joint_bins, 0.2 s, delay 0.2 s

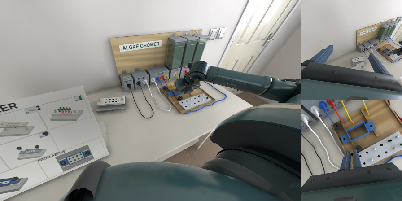R joints 37 82 -39 124 -123 76 61, 444 -396 964, 48 -17 -86, -33 -94 0, 9. L joints 98 54 -35 123 -97 86 23, 413 173 1360, 82 -46 -35, -56 -79 -26, 110. Torso joints 395. Base. Head -26 43. Camera 103 -36 1328, 65 -32 -69, -44 -90 0

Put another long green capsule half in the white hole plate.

150 91 111 116 116 145 124 20 129 128 128 128 128 128 128 255 128 128 128 128 128 128
